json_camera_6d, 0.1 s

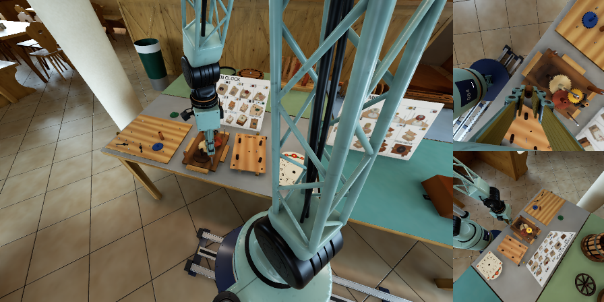R -73 -12 687, 0 64 77, -23 -75 62, 18. Base. Head -30 50. Camera 671, 0 -64 -77
{"arm": {"position": [-0.073, -0.012, 0.687], "rotation": [-0.973, 0.176, -0.150, -0.231, -0.750, 0.620], "gripper": 0.018}, "base": [0.000, 0.000, 0.000], "head": [-0.520, 0.881]}

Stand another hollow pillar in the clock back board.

{"arm": {"position": [-0.073, -0.010, 0.689], "rotation": [-0.973, 0.176, -0.150, -0.231, -0.750, 0.620], "gripper": 0.010}, "base": [0.000, 0.000, 0.000], "head": [-0.520, 0.881]}
